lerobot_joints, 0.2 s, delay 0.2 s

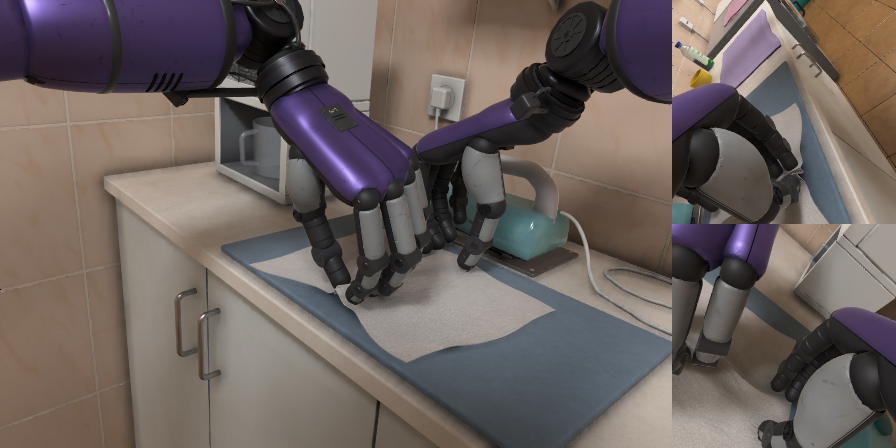R joints -62 139 53 75 130 -39 -31, 951 -380 878, 1 -1 -100, 71 71 0, 45, tips 26 40 217, 37 112 219, 7 110 219, -22 111 213, -48 115 191. L joints 95 -15 -81 30 -62 81 91, 809 -241 876, 10 -11 -99, 62 79 -2, 9, tips 27 -71 212, 36 -104 216, 7 -109 217, -22 -111 213, -49 -114 191. Torso joints 338. Camera 169 -255 1204, 93 5 -37, 8 -99 7
{"right_j1.pos": -61.9, "right_j2.pos": 138.8, "right_j3.pos": 53.3, "right_j4.pos": 74.5, "right_j5.pos": 129.8, "right_j6.pos": -39.2, "right_j7.pos": -30.6, "right_grip.pos": 27, "right_thumb_x.pos": 26.2, "right_thumb_y.pos": 40.3, "right_thumb_z.pos": 217.2, "right_index_x.pos": 36.5, "right_index_y.pos": 111.7, "right_index_z.pos": 219.4, "right_middle_x.pos": 7.4, "right_middle_y.pos": 110.5, "right_middle_z.pos": 219.1, "right_ring_x.pos": -21.6, "right_ring_y.pos": 110.6, "right_ring_z.pos": 212.8, "right_little_x.pos": -48.0, "right_little_y.pos": 114.6, "right_little_z.pos": 191.2, "left_j1.pos": 94.7, "left_j2.pos": -15.0, "left_j3.pos": -81.5, "left_j4.pos": 29.8, "left_j5.pos": -61.6, "left_j6.pos": 81.3, "left_j7.pos": 91.4, "left_grip.pos": 5, "left_thumb_x.pos": 27.3, "left_thumb_y.pos": -71.2, "left_thumb_z.pos": 211.6, "left_index_x.pos": 36.3, "left_index_y.pos": -103.7, "left_index_z.pos": 216.3, "left_middle_x.pos": 7.3, "left_middle_y.pos": -109.2, "left_middle_z.pos": 217.1, "left_ring_x.pos": -21.6, "left_ring_y.pos": -110.7, "left_ring_z.pos": 212.7, "left_little_x.pos": -48.6, "left_little_y.pos": -114.3, "left_little_z.pos": 190.9, "t1.pos": 337.8}

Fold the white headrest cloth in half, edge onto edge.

{"right_j1.pos": -62.3, "right_j2.pos": 138.9, "right_j3.pos": 53.2, "right_j4.pos": 74.4, "right_j5.pos": 129.7, "right_j6.pos": -39.1, "right_j7.pos": -30.9, "right_grip.pos": 23, "right_thumb_x.pos": 26.1, "right_thumb_y.pos": 39.6, "right_thumb_z.pos": 217.2, "right_index_x.pos": 36.6, "right_index_y.pos": 103.6, "right_index_z.pos": 218.9, "right_middle_x.pos": 7.4, "right_middle_y.pos": 102.2, "right_middle_z.pos": 219.2, "right_ring_x.pos": -21.6, "right_ring_y.pos": 102.3, "right_ring_z.pos": 212.8, "right_little_x.pos": -48.0, "right_little_y.pos": 106.3, "right_little_z.pos": 191.2, "left_j1.pos": 94.5, "left_j2.pos": -15.3, "left_j3.pos": -81.6, "left_j4.pos": 29.1, "left_j5.pos": -61.7, "left_j6.pos": 81.4, "left_j7.pos": 90.9, "left_grip.pos": 0, "left_thumb_x.pos": 28.5, "left_thumb_y.pos": -76.4, "left_thumb_z.pos": 210.7, "left_index_x.pos": 36.4, "left_index_y.pos": -97.7, "left_index_z.pos": 215.3, "left_middle_x.pos": 7.3, "left_middle_y.pos": -104.2, "left_middle_z.pos": 217.0, "left_ring_x.pos": -21.6, "left_ring_y.pos": -105.8, "left_ring_z.pos": 212.7, "left_little_x.pos": -48.6, "left_little_y.pos": -109.3, "left_little_z.pos": 190.9, "t1.pos": 337.2}
